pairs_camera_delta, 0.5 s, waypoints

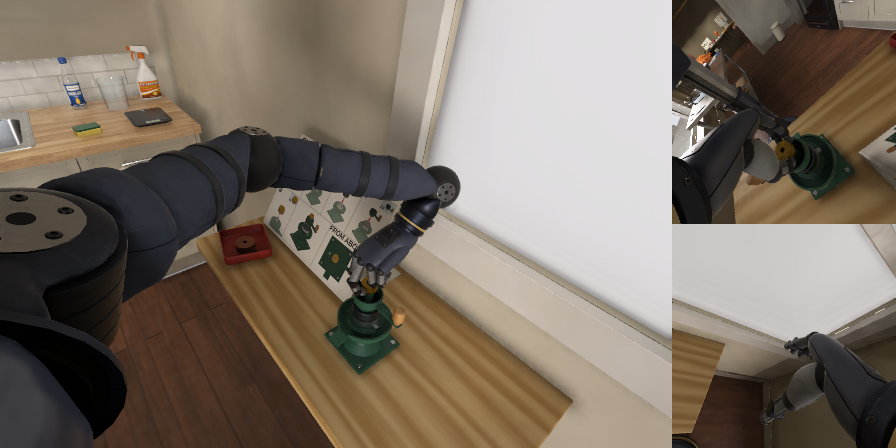R 322 30 176, -5 81 59, 94 -16 30, 96, tips 15 -12 123, 21 106 124, 4 106 125, -13 107 122, -28 104 102. L 64 113 676, -5 81 58, 87 -25 43, 23, tips 14 -28 124, 24 -63 126, 6 -67 126, -10 -43 56, -22 -42 51. Camera 661, 5 -81 -59

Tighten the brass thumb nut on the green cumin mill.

R: position x=-1 y=+1 z=+0 | L: position x=+2 y=+2 z=-3 rotation rx=+2.4 ry=-37.3 rz=-27.2 grip=+15 thumb thumb_x=+1 thumb_y=+7 thumb_z=+0 index index_x=+0 index_y=-10 index_z=+0 middle middle_x=+0 middle_y=-5 middle_z=+0 ring ring_x=+0 ring_y=+1 ring_z=+3 little little_x=+0 little_y=+1 little_z=+2
